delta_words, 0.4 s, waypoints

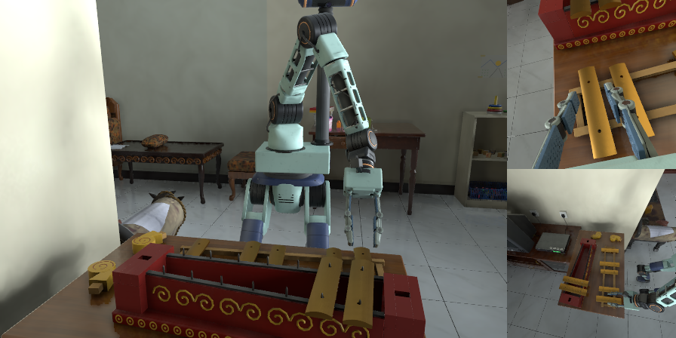R 266 392 893, -13 73 -67, -98 0 19, 48. Base. Camera 1202, 0 23 97, 100 1 0

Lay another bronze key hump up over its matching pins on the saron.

R right 8 down 8 away 12 tipaway 0 B500500500
